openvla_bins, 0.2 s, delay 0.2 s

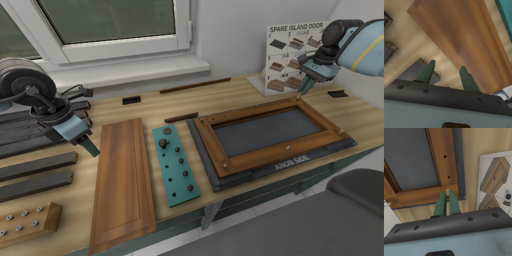R 460 -154 601, 0 66 75, -35 -70 62, 9. L -303 53 420, 0 66 75, 83 42 -37, 60. Base. Head -17 49. Camera 441, 0 -66 -75

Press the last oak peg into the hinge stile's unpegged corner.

129 128 129 128 128 128 0 128 128 128 128 128 128 138 128 128 128 128 128
